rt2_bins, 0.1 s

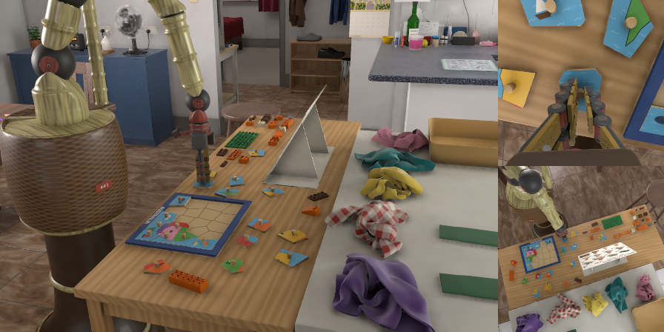R 336 311 32, 0 0 -100, 61 -79 0, 9. Base. Camera 1470 -808 725, -59 71 -38, 78 63 -3

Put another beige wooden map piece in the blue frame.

0 129 125 140 128 128 126 255 128 128 128
